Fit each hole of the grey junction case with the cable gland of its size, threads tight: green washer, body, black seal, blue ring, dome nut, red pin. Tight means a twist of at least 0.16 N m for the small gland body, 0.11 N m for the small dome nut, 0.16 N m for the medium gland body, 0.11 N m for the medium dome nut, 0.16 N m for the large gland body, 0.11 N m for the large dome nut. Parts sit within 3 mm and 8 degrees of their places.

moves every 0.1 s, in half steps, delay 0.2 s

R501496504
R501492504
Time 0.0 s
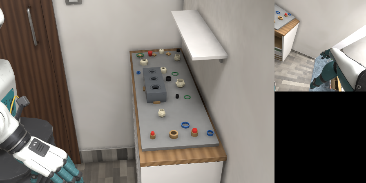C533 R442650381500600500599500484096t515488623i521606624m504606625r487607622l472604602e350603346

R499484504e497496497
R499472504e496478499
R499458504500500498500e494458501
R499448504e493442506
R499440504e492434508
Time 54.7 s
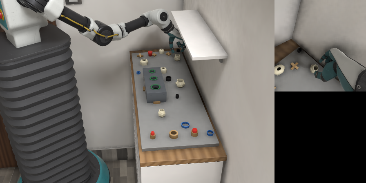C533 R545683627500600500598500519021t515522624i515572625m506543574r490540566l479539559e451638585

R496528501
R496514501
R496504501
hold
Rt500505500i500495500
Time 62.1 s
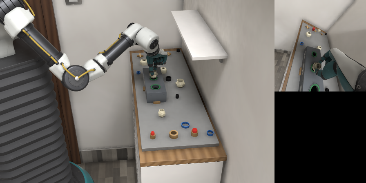C533 R511675559500600501539499592009t516530624i516564626m507545563r490543556l478542551e433648505

R498506500
R498508500
R496510501
R496508501
R496506501
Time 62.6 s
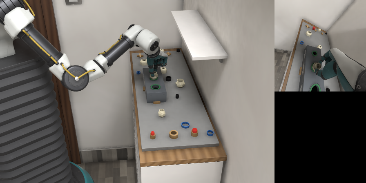C533 R511677559500600501539499592009t516530624i516564626m507545563r490543556l478542551e433648505

hold
hold
R499496502
hold
hold
hold
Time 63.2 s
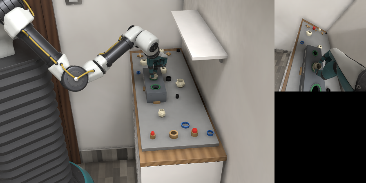C533 R511677559501600501539499592010t516529625i516564626m507545563r490543556l478542551e433649505

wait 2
R496498501500512500500t501511497i501490497
R494498499500530500500t501510497
R494500499500566500500i501491497
R496500499498596500500i501490497
R496498501498614500500t502513497i502487496
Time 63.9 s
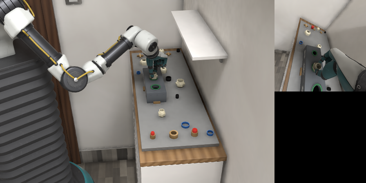C533 R511677559500600501547499588010t516529624i516564626m507545563r490543556l478542551e431650505

R496498501500620500500t502517495i502483494
R496498501500624500500
R496498501498624500500t503517495
R498498500498626500500
R498498500498626500500
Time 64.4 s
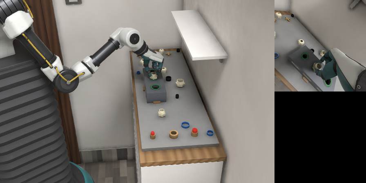C533 R510677559500600501598500519009t515530624i515564625m507545563r490543556l478542551e419658522

R498498500498626500500
R499498502498622500500t503515496i502485495
R498496500498578500500t501506499i501494499
R498494500498518500500t500499500i500501500
R498494500499452502500t501497500i500503500
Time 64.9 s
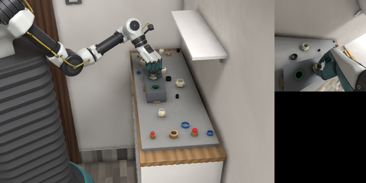C533 R510677559501600501566500425010t515529624i515564625m507545563r490543556l478542551e423650544

R498494499500408500500t501496500i500505500
R496496499500382500500
R496496499500376498500t500498500
R498496500500374498500m500499505r500499502l501498502
R498496500500374500500t500501500i500499500m500498507r500498506l501498505
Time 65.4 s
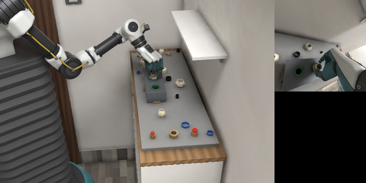C533 R510677559500600500589500454016t515525624i515568625m507545563r490543556l478542551e419654538

R498496500500376500500m500499507r500498504l500499504
R496496501500376500500t500503500i500497500m500500507r500498508l500499506
R496496501502378500500t500505500i500495500
R496496501502378501500t500503500i500497500
R498494500502418501500t501505499i501494499m499501500r500501500
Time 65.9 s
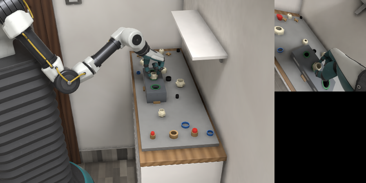C533 R510677559500600499585500552014t515526624i515568626m507543571r490541562l478539556e423656514

R499494502502476501500t501510497i502488496m500500497r500500497l501501498
R497496503502540501500t502516495i503483494
R496496501502586500500i502484495m500500497r500500497l501500497
R496496501500612500500t502517495m500500497r500500497l500500498
R496496501500620500500m500500497r500500497l500500498
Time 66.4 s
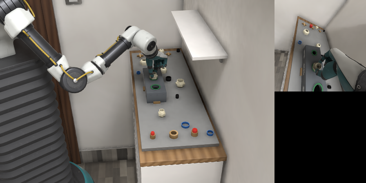C533 R511677559500600500553500585009t515530624i516564625m507543572r490540564l479540558e430651506

R498496500500622500500t503516495m500500497r500500497l500500498
R498496500500624500500
R498496500498626500500m500500497r500501497l500501498
R499496502498626500500
R499496502498628500500m500500497l500501498
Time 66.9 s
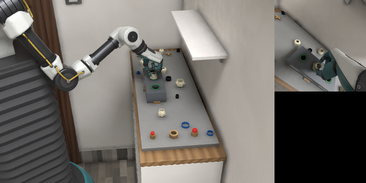C533 R510677559500600501600500505008t514530624i515564625m507543567r490540560l479539554e418658526

R499496502498628500500m500501498r499501499l500501498
R498494500498596500500t502508498i501492498m500500499l500500499
R498494500498540499500t501500500i501500500m500500502r500500501l500499501
R498494499498472500500t501498500i500502500l500500501
R498496499498420500500t501496500i500504500m500500501l500500501
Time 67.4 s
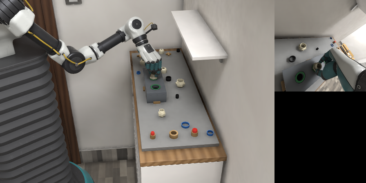C533 R510677559500600501559501419009t513530624i515564625m507544564r490541557l478541551e424649546

R498496499498388500500
R498496499500376500500
R498496500500374498500t500499500m500500503r500500502l500500502
R498496500501374498500i500501500m500500506r500500503l500500503
R499496502502374500500t501500500i500499500m500499507r500499507l501499506
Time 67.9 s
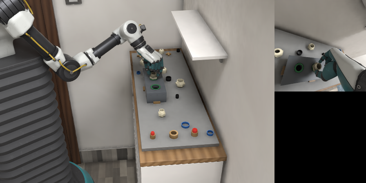C533 R510677559500600500594500467015t514526624i515568625m507544565r490541558l478541553e418656536

R496496501500378500500m499500506
R497496503500376500500t501504500i500496500
R496498501500376502500i499496500
R498494500502402501500t500504500i500496500
R498494500504458501500t499500500i500498499
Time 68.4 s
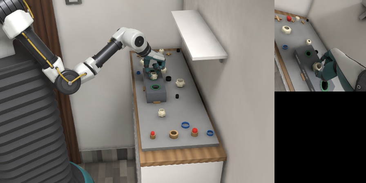C533 R510677559501600499577500564014t515526624i516567625m506543574r490540565l479539559e424655511

R496498501502522501500t500506499i501492498m500500499r500500499l500500499
R496498501500574500500t501513496i502486496m500500497r500500497l500500497
R496496501500606500500t502516495i502484495
R496496501502618500500t503516495i502484495m500500497r500500497l501501497
R498496500500620500500m500500497r500500497
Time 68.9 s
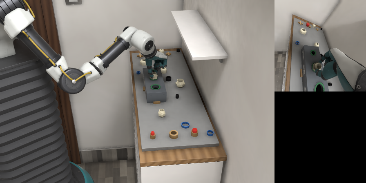C533 R510677559500600500562500578009t514530624i515564625m506543573r490540564l479540558e428652507

R498496500500622500500m500500497r500500497l501501498
R499496502498626500500t504515496m500500497r500500497l500500498
R499496502498626500500
R499496502498626500500m500500497r500501497l500500498
R499496502498626500500
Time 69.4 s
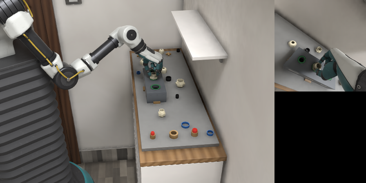C533 R510677559500600501599500490008t514530624i515564625m506543568r491540560l479541554e418657529

R499496502498610499500t502511497i501490497r500500499
R499494502498556499500t500503499i500498499m500500501r500499501l500500501
R498496500498492500500t501499500i500502500m500500502
R498496500498432500500t502497500i500503500r500500501
R498496499500396500500t502496500i500503500
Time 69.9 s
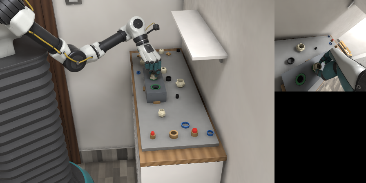C533 R510677559501600501556500417009t513529624i515564625m506543566r491540558l479541552e425648546

R496496499500378500500i500502500
R498496499500376500500m500500502r500500502l500500501
R498496500500374498500i500501500l501498503
R499496502500374498500t501501500i500500501m500500507r499500507l500498506
R497496503500376500500t501506499i501495499m500500504r499501505l500499504
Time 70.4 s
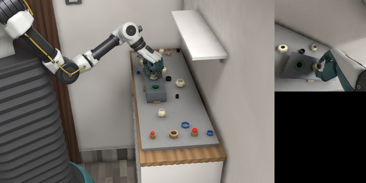C533 R510677559500600500598500481015t514525624i515568625m506543568r491540559l478541553e418657532

R497496503502378501500t501504500i500495500m500500504r500501504l500500503
R498496500502380501500t500503501i500496500
R498496500502388501500t500500501i500499500r500500501
R498494500502424500500t500506498i501493497m500501498r500500498l500501499
Rt501513496i502486496m500500497r500500497l501500497
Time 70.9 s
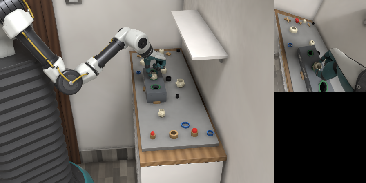C533 R510677559500600499567500574011t516528624i515566626m506543574r490541566l479539559e427653508

Rt501514495i502485495m500500497l501500497
Rt501515496i502485496m500500497r500500497l501500497
Rm500500497r500500497
Rm500500497l500500498
Rm500500497r500500497l500500498
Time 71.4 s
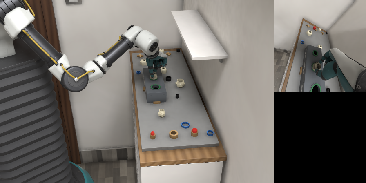C533 R510677559501600500539500592009t516530624i516564625m506543570r490540562l479539556e432649505

hold
Rm500500497r499501497l500501498
hold
Rm500500497l500501498
hold
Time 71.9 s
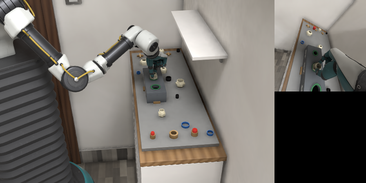C533 R510677559501600500539500592009t516530624i515564625m507544565r490541558l479540553e432649505

Rm500501498r500501499l500501499
R494496501500506500500
R494496501500520500500
R494496501500548500500r500502499
R496496501500582500500
R496496501500606500500
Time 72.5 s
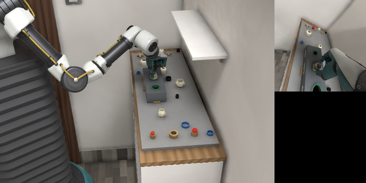C533 R510677559501600500544499590009t515530624i515564625m507545562r490542556l478541551e431650505

R496496501500618500500
R496496501500622500500
R497496503498624500500
R497496503498626500500t504515496
R497496503498628500500
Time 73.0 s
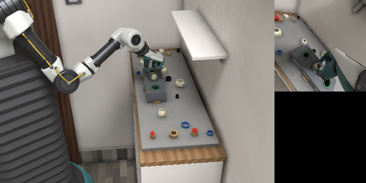C533 R510677559500600501596500529009t513530624i516564625m507545562r490543556l478541551e420658519

R498496500498628500500
R499496502498626500500
R499494502498606499500t503509497i501491497
R498494500498550499500t500502500i500499500
R498494500498486500500t500498500i500502500
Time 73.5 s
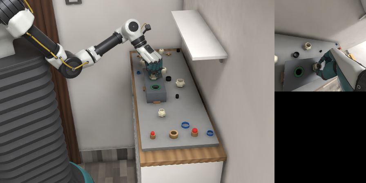C533 R510677559500600501574501432009t514530624i516564625m507545562r490543556l478541551e422651543

R498496499500428500500t500497500i500504500
R496496499500392500500t501497500
R496496499500378498500
R498496500500374498500t501498500m500499503r500499502l500499501
R498496500500374498500m500499507r500498505l501497503
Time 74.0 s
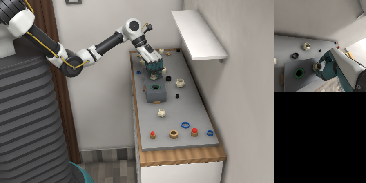C533 R510677559500600501583501445014t513527624i515568625m507545562r490543556l478541551e420653540

R498496500500374500500t501500500i500499500m500499508r500499504l501498505
R496496501500376500500m500500506r500497504
R497496503502378500500t501504500i500496500m500500506r500498506l500500506
R496496501502376500500t501504500l500500504
R498494500502394500500t501504500i500496500
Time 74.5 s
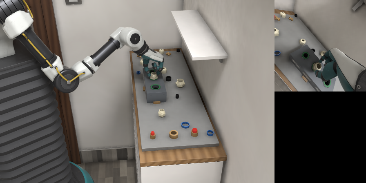C533 R510677559500600499590500544015t514525624i515568625m507543571r490541561l479539555e421657516

R498494500502446501500t500501500i500498500
R498496500502508501500t500507498i501492498m500500498r500501499l500500499
R496498501502566501500t501513496i502486496m500500497r500500497l501500497
R496498501500600500500t501516495i502485495m500500497
R496498501500616500500t502516495i502484495m500500497r500500497l501501497
